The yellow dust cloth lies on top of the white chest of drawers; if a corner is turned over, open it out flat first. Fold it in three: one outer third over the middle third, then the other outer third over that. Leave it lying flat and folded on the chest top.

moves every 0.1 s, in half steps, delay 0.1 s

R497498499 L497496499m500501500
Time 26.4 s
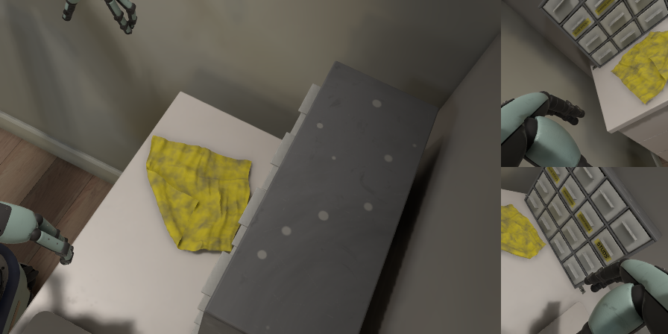C560 R456662308500600500599500489080t513490603i518589604m503590605e417615237 L463672408500600500401500511081t513510603i518411604m503410605e394651465

R503502503500498500500t500506501i500494501m500494500 L503500495500502500500t500494501i500506501m500506500
R511510509500496500500t500511501i500489501m500488500 L513506488500506500500t500489501i500511501m500512500
R523520520500494500500t500511501i500487501m500488500 L528516475500510500500t500488501i500513501m500512500e518466490
R535530531502490499500t500512500i500489500m500488500 L542522468499514498500t500488500i500511500m500512500e538484486
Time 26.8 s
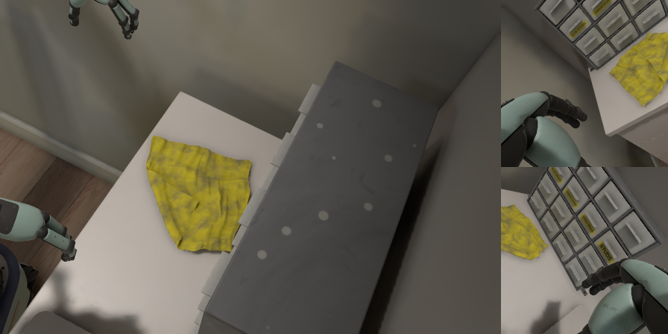C560 R459665311499600500600500492067t513499605i518578606m503579605e419617239 L466674405499600500401499515067t513501605i518422606m504421605e396646464

R545538536502488499500t500511500i500489500m500488500 L553528462499518498500t500489500i500511500m500512500e568540483
R551544543499488498500t500512500i500490500m500488500 L559532454500520500500t500488500i500510500m500512500e588580474
R552546546499486498500t500512500i500489500m500488500 L562534449500522500500t500488500i500511500m500512500
R550542547501486497500t500511500i500488500m500488500 L561534447499522498500t500499500i500501500m500501500
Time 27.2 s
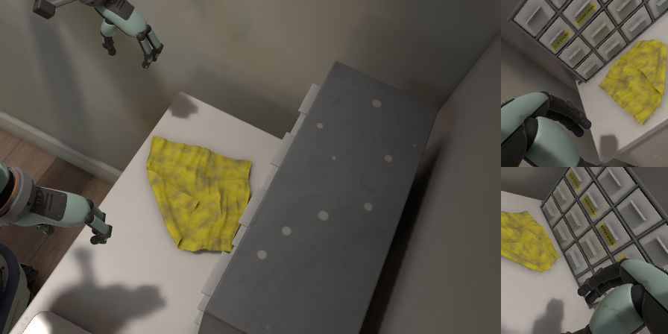C560 R470675321500600499600501502040t513513605i518565606m503565605e428624248 L480681396499600500404499530039t513487605i518435606m504435605e412658459

R549546543502486499500t500510500i500487500m500488500 L559536448499522498500t500491499i500506499m500503499
R551546543502484499500t500510500i500488500m500488500 L560534450499522498500t500499500i500504500m500503500
R552546544501484497500t500511500i500493500m500494500 L562536449499522498500t500496500
R552546546501486497500t500504500i500496500m500495500 L562536449499522498500t500494499i500505499m500502500
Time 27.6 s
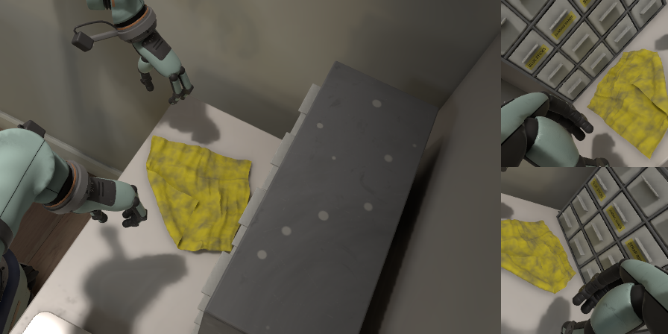C560 R482686331499600499599501513014t513525605i518551606m503551606e434633257 L494690385499600500411499545031t513483605i518440606m504439605e426670447

R552546546501486497500t500505500 L562536451499522498500t501481495i500512497m500506498
R552546546501486497500t500503499i500496499m500497499 L562534451499520496500t500497500i500502500m500502500
R552544544501486497500t500502500i500499500m500499500 L562534449499520496500t500505501i500496501m500500501
R552544544501486497500t500501500 L560536450499520498500m500498501
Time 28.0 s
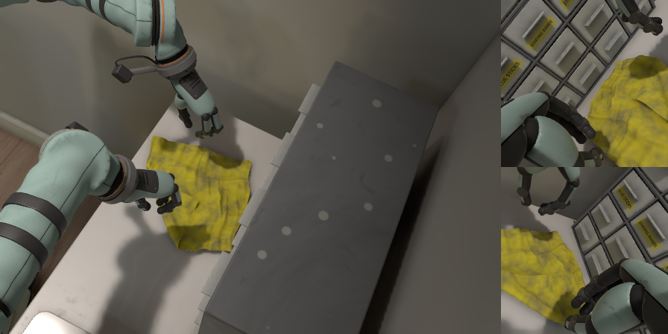C560 R496698343499600499597501524007t513529605i518548606m503549605e439643269 L510700373499600500421500561023t513477604i518443605m504441605e437678433

R549542541502486499500i500501500 L557534455501520497500
R541536537501488497500 L551528461499518498500
R532528530501490497500 L538522467499514498500
R521518521501494497500 L524514478499508498500
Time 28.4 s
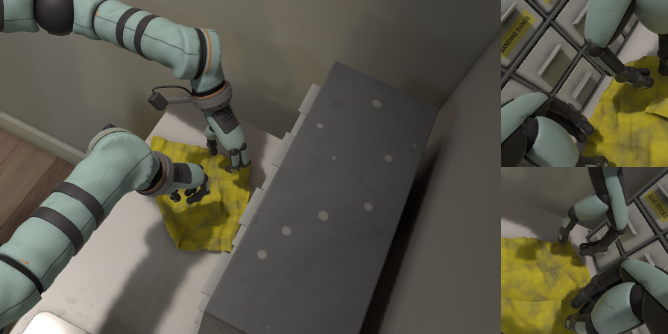C560 R504706350499600499595501532007t513529605i518549605m503549606e440652281 L520706366499600500428499570027t513481604i518441605m504441605e444680419

R509508510501496497500 L511506488499504498500
L503498495
hold
hold
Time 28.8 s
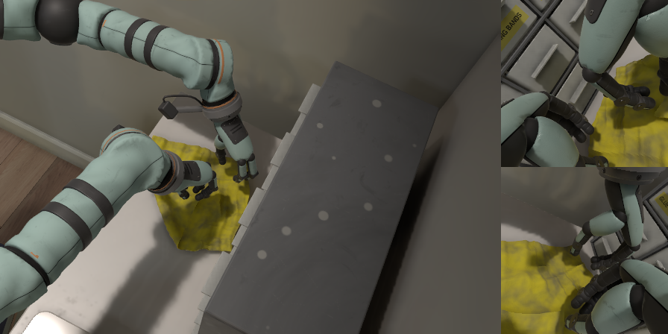C560 R506707351500600500594500534007t513529605i518549605m503549606e440653283 L522707364500600500430500571027t513481604i518441605m504441605e444680417

hold
R497496499
hold
L495494497
L493494498
hold
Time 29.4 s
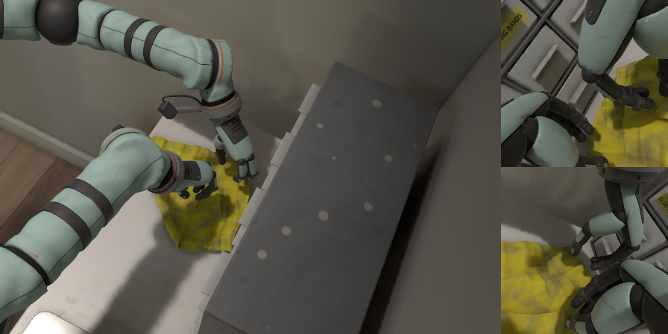C560 R506707351500600500594500534007t513529605i518549605m503549606e440653283 L521707364500600500430500571027t513481604i518441605m504441605e444680417

hold
hold
R497504497 L497504499
R497512497501500497500 L497512499
R497520497 L497520499
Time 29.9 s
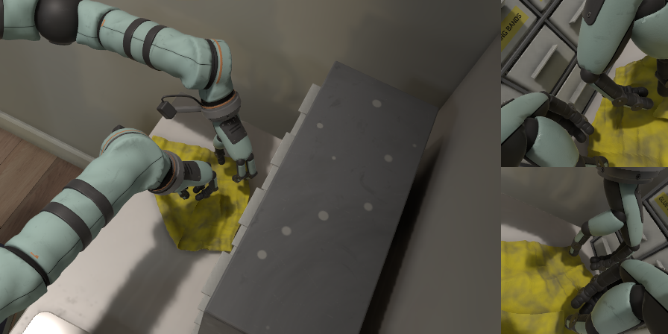C560 R506708351500600500594500534007t513529605i518549605m503549606e440654283 L521708364500600500430500571027t513481604i518441605m504441605e444681417

R495524497501500497500 L497526499
R495526497501500496500 L497528499
R497522497501500496500 L497526499499500498500
R497518497501500497500 L497518499
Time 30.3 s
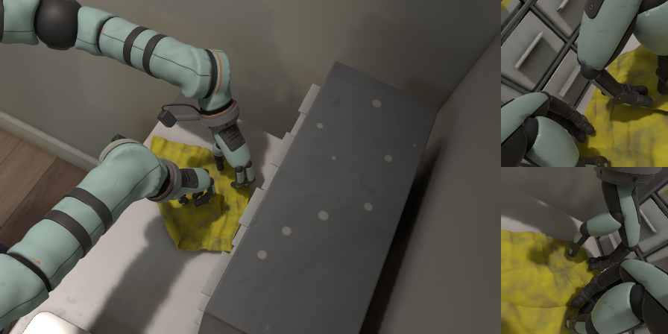C560 R506714351503600501594497534007t513529605i518549605m503549606e440658282 L522714364500600500430500571027t513481604i518441605m504441605e443684417

R495512497501500497500 L496512499
hold
R497502497
L499502498
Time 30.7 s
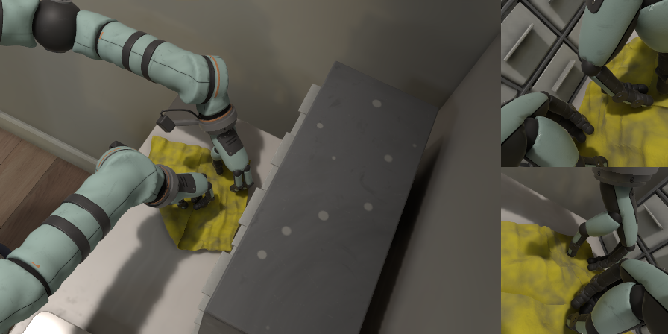C560 R505716351504600501594495534005t513531604i518549605m503549606e440659282 L521716364501600499430501571027t512480604i518441605m504441605e443685417

hold
Rt500498500
R497498497501500502500 Lm500499500
R492496496499500504500 L497502499t501501501i500499500
R481496491t500498501
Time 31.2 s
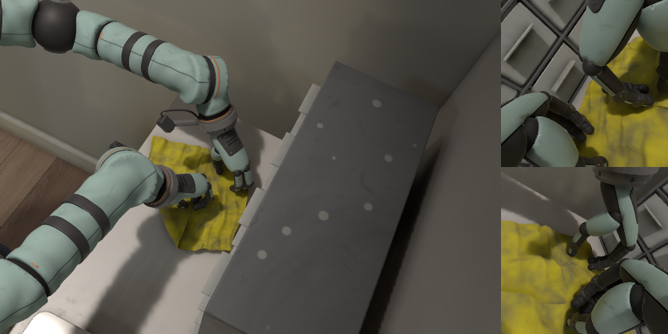C560 R505716351503600501594497534006t513530604i518549606m503549606e440659282 L521716364501600499430501571028t512481604i518441605m504440605e443685417

R466496486e501500470
R459496482
R457498482
R457498482500500500500
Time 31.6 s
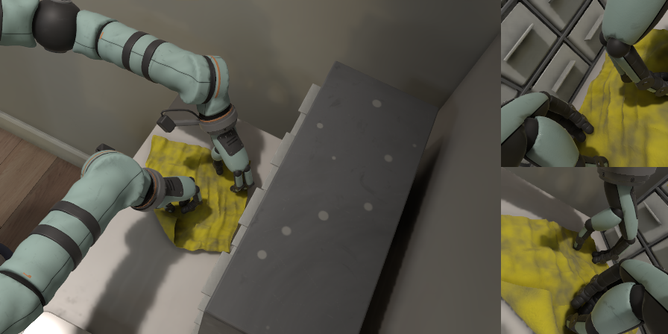C560 R498716348503600501594497534007t512529605i518549606m503549606e440657274 L521716364501600500430501571028t512481605i518440605m504440605e443684417

R456498480
R456498480
R457498482 Lt501502500i500501500
R457498482t500500499
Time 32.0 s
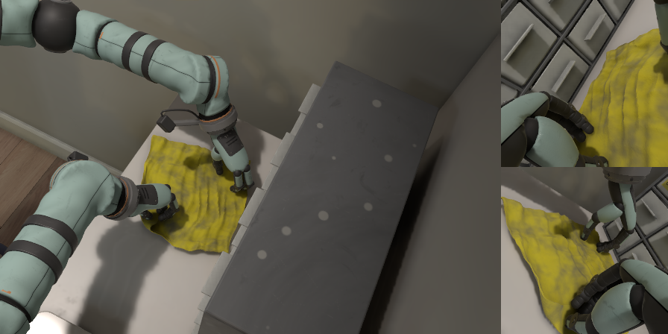C560 R487716344503600501594497534007t513529605i518549606m503549606e439655266 L521716364501600500430501571028t512481605i518440605m504440605e443684417

R457498482
R459498484
R466496486
R476486491499500503500t500500501
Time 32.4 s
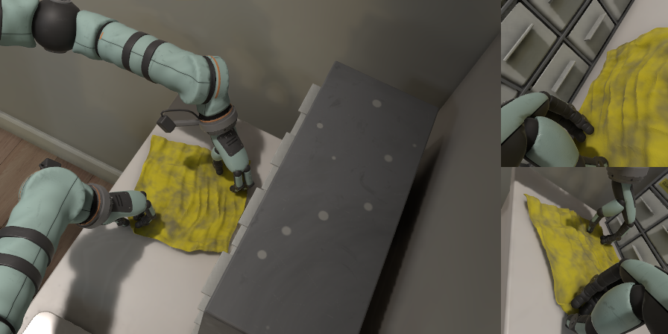C560 R479716340503600501594497534007t513530604i518549606m503549606e438653261 L521716364501600500430501571028t512481604i518441605m504440605e443685417

R486476496499502504500
R495466497499506504500
R501460497499512503500
R508462500498516501500
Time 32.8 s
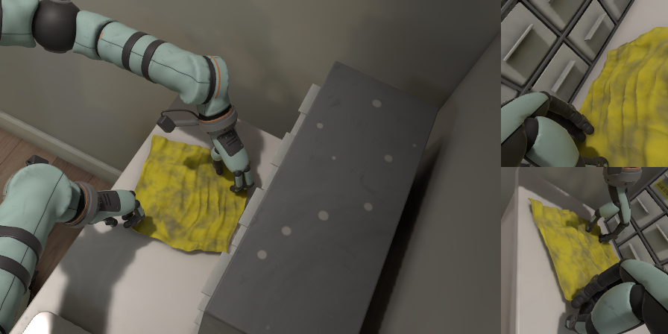C560 R477711339501600501595499530007t513529605i518549606m503549606e438647261 L521716364501600500430501571028t512481604i518441605m504440605e443685417

R511468501498516501500
R511476501500514500500
R506484500500510500500
hold
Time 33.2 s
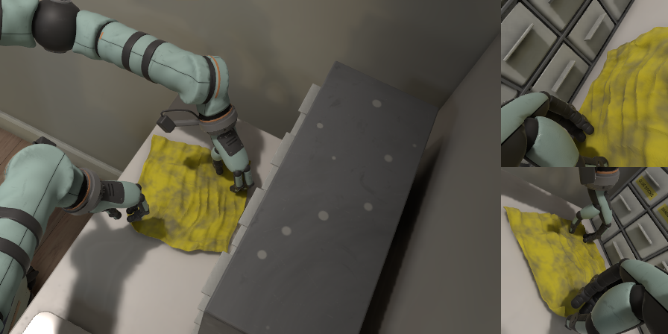C560 R479705340500600500598500519007t513530605i518549606m503549606e438644264 L521716364501600500430501571028t512481604i518441605m504440605e443685417

hold
Lt502501501
Li500499500
hold
Lt502502500
R497496499
Li500501500
hold
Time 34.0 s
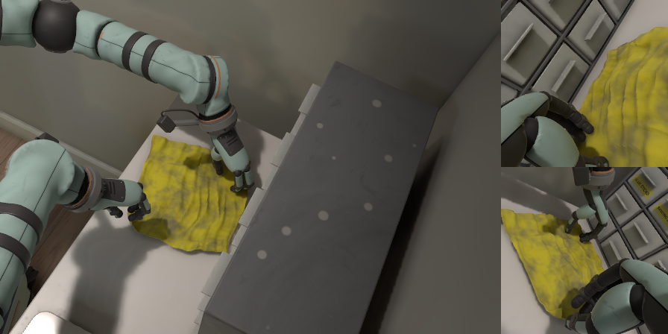C560 R479704340500600500598500518007t513530605i518549606m503549606e438643264 L521716364501600500430501571028t513481604i518440605m504440605e443684417

hold
R511500501501500497500t500496500i500504500m500505500
R525506505502500493500t500490500i500510500m500510500e504524505
R538514509502500487500i500510500m500510500
R547518510503500482500
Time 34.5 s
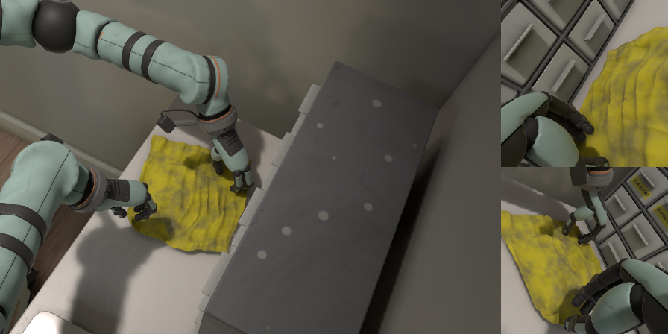C560 R484705340504600501598496518018t513524605i518555606m503555606e439647266 L521716364501600500430501571028t513481604i518441605m504440605e443685417

R538528507503500484500
R525536505503500489500
R511534501
R499526498501500497500e501514504 Li500499500
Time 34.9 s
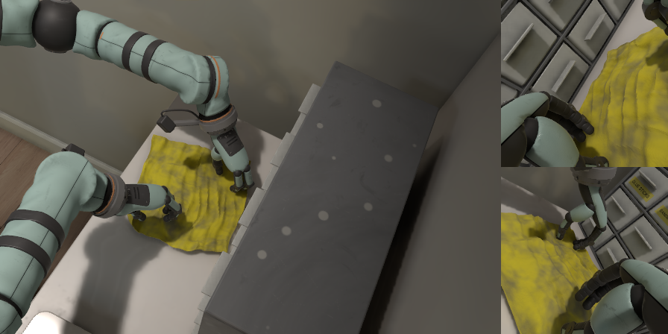C560 R491713342513599502597487518027t512520605i518560605m503560606e440653268 L521716364501600500430501571028t513481604i518441605m504440605e443685417

R484514495e500494500
R472502490e500488492
R467498489t500499500 Lt501501501
R465498490t500498500
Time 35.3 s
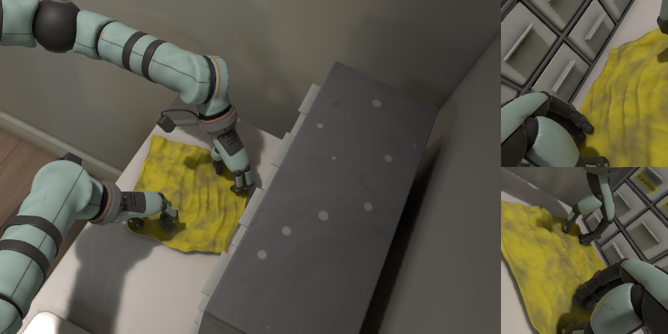C560 R488716341514599503597486518026t513521605i518560605m503560606e439651267 L521716364501600500430501571028t513481604i518440605m504440605e443685417

R467498489
R472496490t500497500 L497500499i500501500
R481484491499500504500 L496484499
R491470497499502509500t500498500 L490466503
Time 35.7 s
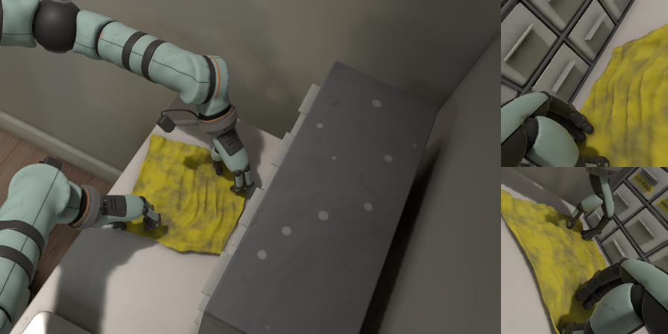C560 R481715339514599503597486518028t513519605i518560605m503560606e439649264 L521716364501600500430501571029t513481605i518440605m504440605e443684417

R504464505498506513500t500501500 L469454514500494500500t499500499
R511464509497508516500t500501500 L443454526501486502500t499499499
R512470511498508513500 L423470535501482502500e462506565
R509480508499506511500 L412486540500480500500
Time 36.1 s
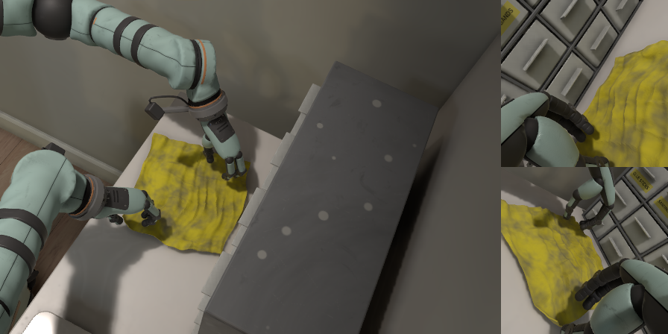C560 R483708340504600500599496514028t513519605i518560605m503560606e439644267 L513708368500600500425500566028t513481604i518441605m504440605e437683428

R505488503499504504500 L410492541500478500500
L417494537501478502500
L437494526501484504500
R497498497 L457496516501490502500
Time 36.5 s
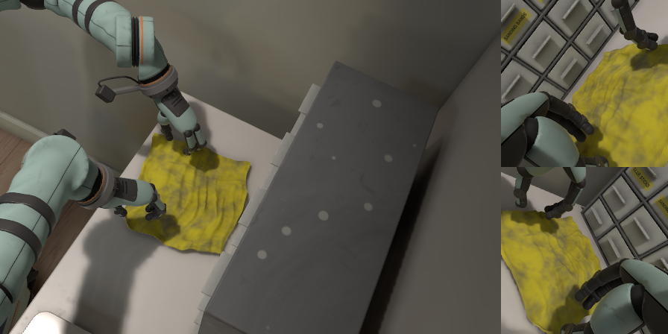C560 R484707341500600500599500511028t513519605i518560605m503560606e439643269 L494706377501600500415501552028t513481604i518441605m504440605e427682443

L478496509
hold
hold
hold
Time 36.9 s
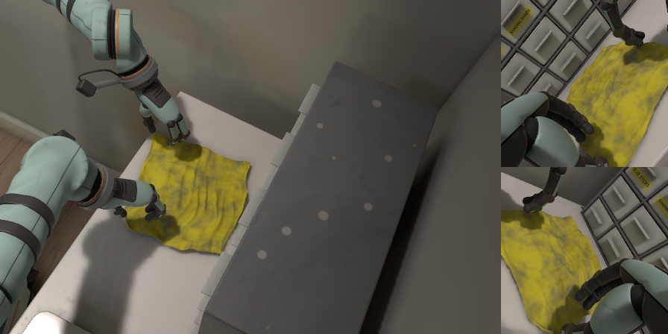C560 R484707341500600500599500511028t513519605i518560605m503560606e439643268 L491706379501600500414500551028t513481604i518441605m504440605e425682445

R503504501500504500500 L500506500501502502500
R509514503501506502500 L501514502
R514522504501508502500 L503522503501504502500
R511526503500510500500 L504526505501506502500
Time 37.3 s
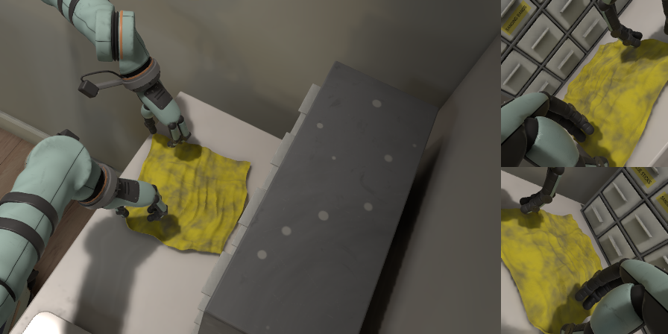C560 R486710342499600500600501507028t513519605i518560605m503560606e439646271 L492710379499600501415499552028t513481604i518441605m504440605e424683445

R498526501 L500528506
R486526496 L497526503
R486520496 L496520501
R491514497 L497514499
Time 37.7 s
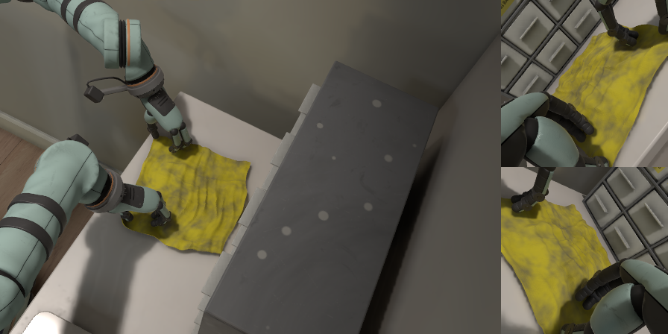C560 R485716342499600500600501504028t513519605i518560605m503560606e440649272 L492716381499600501416498554028t513481604i518441605m504440605e422686445

R493506498
L497504499i500499500
hold
Ri500499500
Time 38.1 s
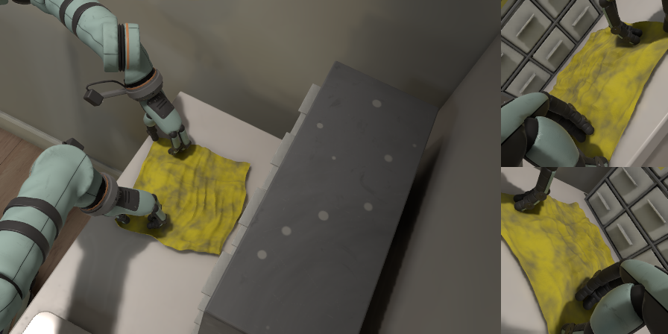C560 R484716342500600500600500505028t513519605i518560605m503560605e440649272 L492716380499600500416499554027t513481604i518441605m504440605e422687445

Rt500503500i500497500m500497500 Lt500498500i500501500m500502500
Rt500505500i500495500m500495500 L497504499503500503500t500496500i500504500m500504500
Rt500505500i500495500m500495500 L499504498504500505500
R499506498t500505500i500495500m500495500 Lt500496500m500504500
R500506500t500505500i500495500m500495500 L497504499501500504500t500496501i500503501m500504501
Rt500505500i500495500m500495500 Li500503501
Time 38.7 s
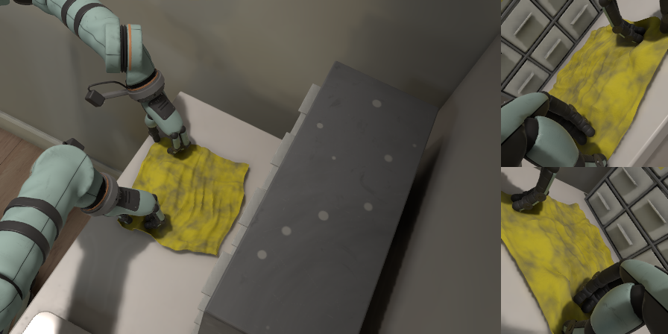C560 R484716342500600500600500505017t512524605i518554605m503554605e440649272 L492716380497600502416497554019t513477604i517445605m504445604e424686444

Rt500505500i500495500m500495500 L497504499t500496500i500504501m500504501
R498504501t500505500i500495500m500495500 Lt500493499i500505500m500505500
Rt500505500i500495500m500495500 L497506499i500506500m500505500
Rt501506500i500495500m500495500 Lt500495500i500506500m500505500
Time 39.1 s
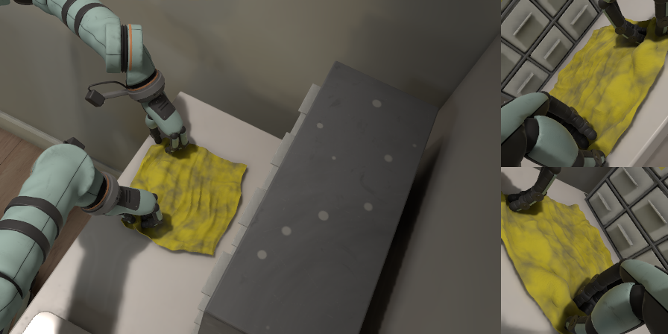C560 R484716342500600500600500505006t512529605i518548605m503547605e440649273 L492716380497600502416496554008t513472605i517450605m504451605e424686444

Rt501506500i500495500m500495500 Lt500496500i500505500m500505500
Rt501506500i500495500m500495500 Lt500496500i500506500m500505500
R499506498t501502499i500494498m500494499 Lt500495500i500506499m500505500
Rt501505499i500496499m500498499 Lt500494500i500506499m500505500
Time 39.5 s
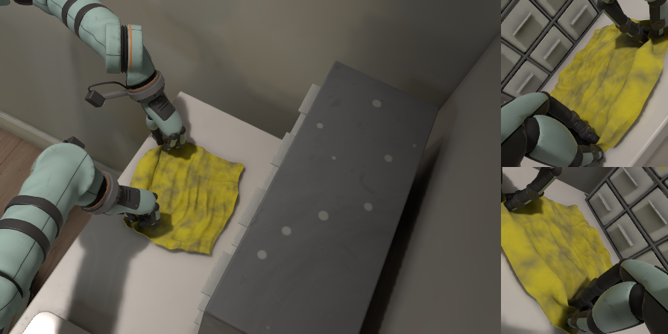C560 R484716342500600500600500505000t512531606i518544606m503543606e440649273 L492716380497600502416496554000t513469605i517456606m504457605e424686444

R497504499t501513496i499493497m500496498 L496502499t500497500i500501500m500505500
R497494499501500504500t502520494i499490496m501494497 L496494501503500503500t500492497i500506498m500502499
R497482499502500506500t503523491i498487494m501492496 L496482501502500506500t501485494i499510496m500505497
R497470497503500510500m501492496 L497468499503500510500t502479492i498514494m501507496
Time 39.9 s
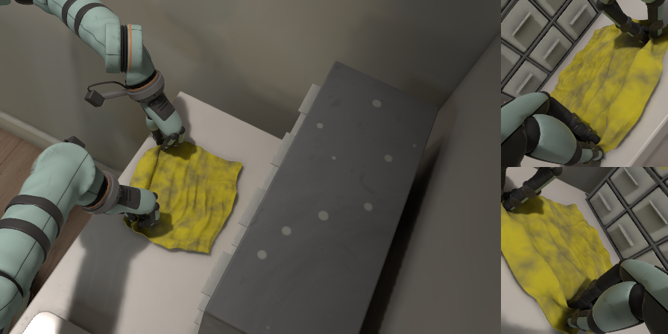C560 R484716343498600500600502505000t512532606i518544606m503543606e440648272 L492716380495600503416494554000t513468606i518457606m503459606e425684444

R495462497504500511500 L496460499504500513500t502478492i498514494
R497464497504500513500 L496462499505500515500
R499470496503500516500 L497470499505500515500i494512495
R499478496504500513500 L500478500504500511500
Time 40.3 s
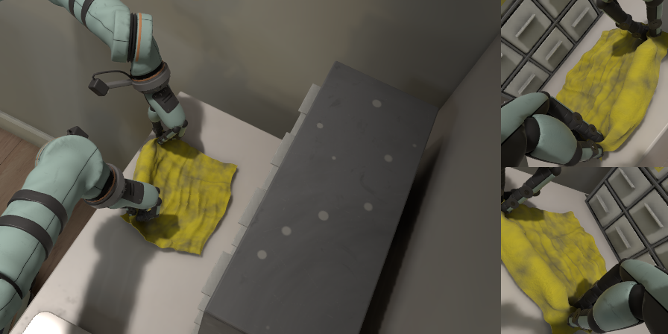C560 R484709342488599503599512505000t511533605i514545606m504543606e439645271 L491708380485599506417484553000t514466605i521458606m505459605e429678442

R499484498503500510500t503521492 L500484500502500508500i495514494
R497490499 L498488501
hold
hold
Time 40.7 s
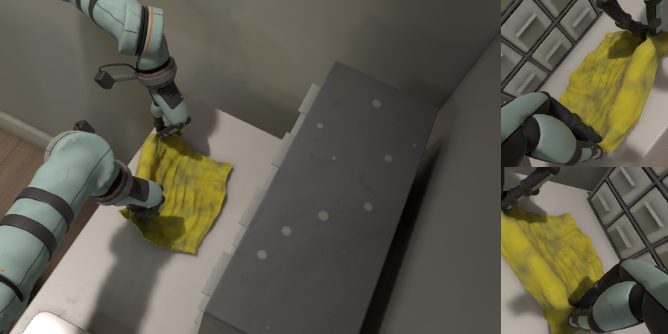C560 R484706342482598504598517505000t511533605i514545606m504543606e439644271 L491706381480598507418479553000t513467605i519457606m505459605e431675441

hold
R501498496501502504500 L503498495502500506500
R503498495503502510500 L506498494503500510500
R506498494505502515500 L509498495504502513500
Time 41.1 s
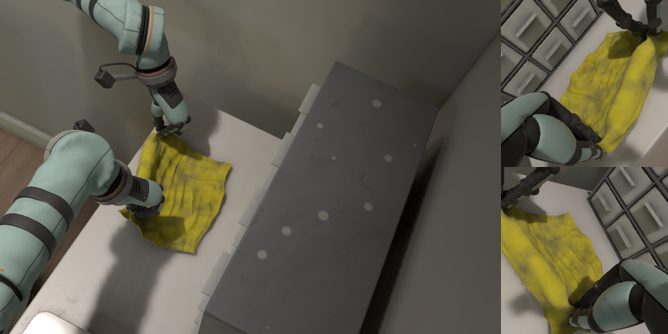C560 R484706342479598505598521504000t511533605i514545606m504543606e439645271 L492706380476597508419476553000t513466605i518457606m505459605e433675440

R508496491505502517500 L511496494505504517500
R508496491506502519500 L512496492506504519500
R508498493507502521500 L512496492507502521500
R508498493506502519500 L514496491507502521500
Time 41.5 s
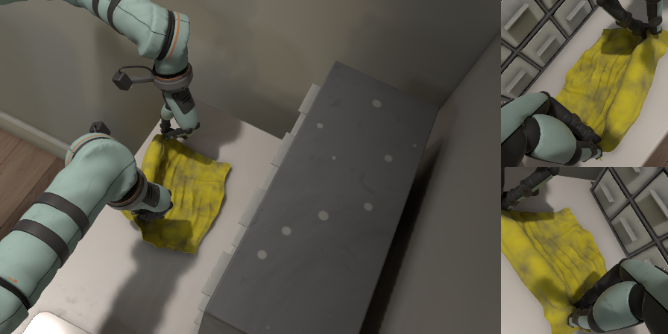C560 R486706341465593510594535504000t511533605i514545606m504543606e439647272 L495706379462592512425462553000t513466605i518457606m505459606e439672432

R508498491506504519500 L514498491506504519500
R510502491507504521500 L517502493508504518500
R512506490506504519500 L520506491508504518500
R512508490508504518500 L522508489508504518500
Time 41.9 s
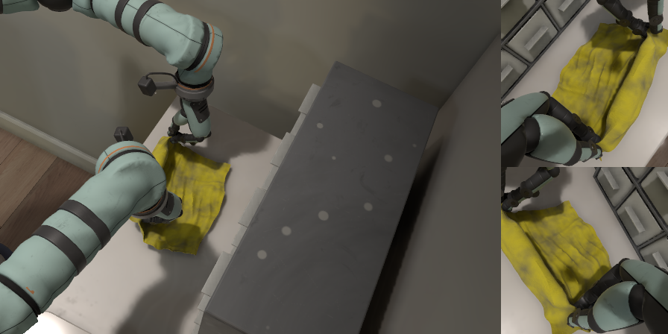C560 R488706340453587515588547504000t511533605i514545606m504543606e440650276 L498706378450585517432449553000t513466605i518457606m505459606e445669422

R513510489508506518500 L519510488508504518500
R512518490506506519500 L517516488507504517500
R510526491505504517500 L516524491507504515500
R504526492 L507526496505502509500
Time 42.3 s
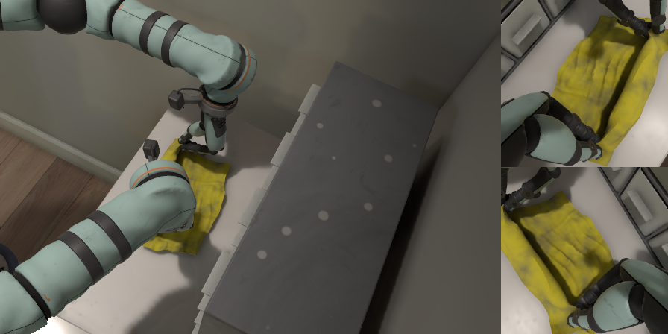C560 R491710339441578521580560503000t511533605i514545606m504543606e440656282 L503710376439576523442438552000t513466605i518457606m505459606e450667406

R497522497 L497522499
R493510498500500500500 L494510500
hold
hold
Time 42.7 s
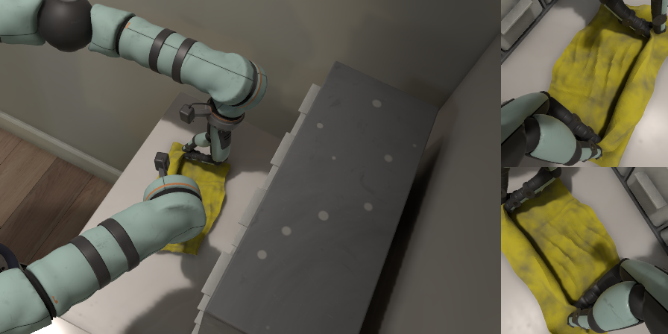C560 R492714338439576522578562503000t511533605i514545606m504543606e439658283 L504714375437574525444435552000t513466605i518457606m505459606e450668404

R497498497
hold
hold
R495494497m500493496
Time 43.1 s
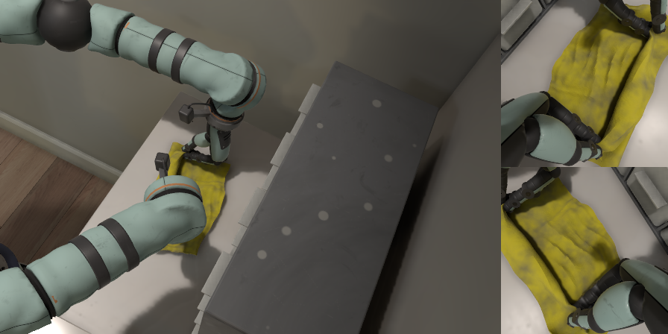C560 R492714338439576522578562503000t511533605i514545606m504543606e439658284 L504714375437574524444435552000t513466605i518457606m505459606e450668404

R495492497t502513495i503491497m500498498
R497490497t502499498i503502499m500508499
R497488497t501489499i503509499m501511500
R497486497t500487499i501513499m500514499
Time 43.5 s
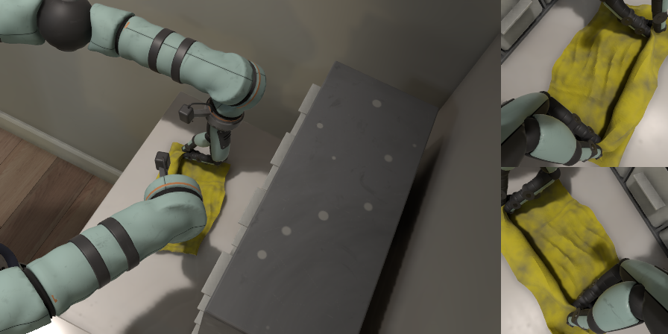C560 R492713338439576522578562503001t513533605i517546606m503547605e439657284 L504714375437574524444435552000t513466605i518457606m505459606e450668404

R497486497499500498500i501512500m500509500
R495484497498500492500t500495500i500506500
R493482498496500487500
R491478499493498479500
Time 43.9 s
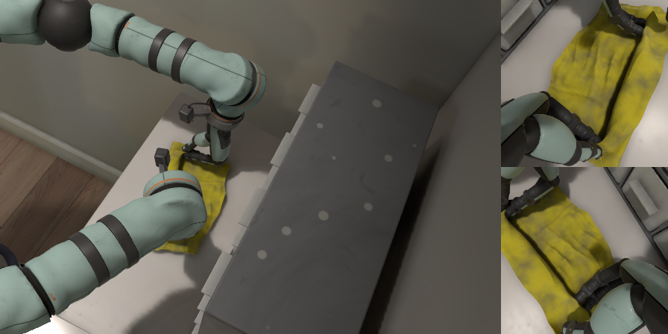C560 R492710338443580521582558502024t513521604i518558605m503558605e440654281 L504714375437574524444435552000t513466605i518457606m505459606e450668404

R487476498492496473500
R481480500493492471500e500488460
R477488501494488468500
R475492501492486469500
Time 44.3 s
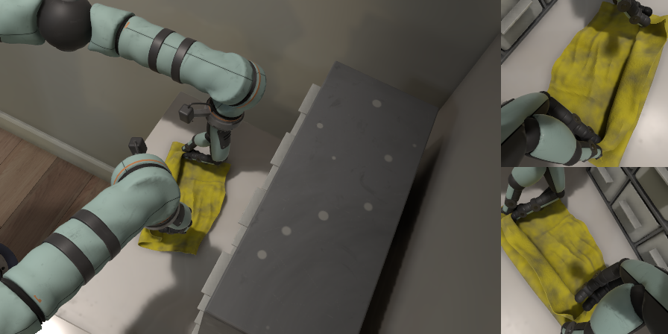C560 R490707338459590514591541504024t513521604i517558605m503558605e440650271 L503714375437574524444435552000t513466605i518457606m505459606e450668405

R475492501493484471500
R475492501493484471500
R475492501493486471500
R477492501495488470500
